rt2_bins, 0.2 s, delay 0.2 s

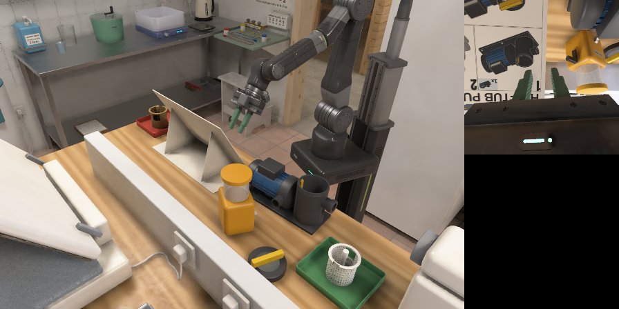R 511 44 232, 56 25 -79, -47 88 -5, 31. Base. Camera 918 1028 854, -30 -76 -57, -93 37 0

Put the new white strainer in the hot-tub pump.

0 117 159 129 97 117 171 184 128 128 128
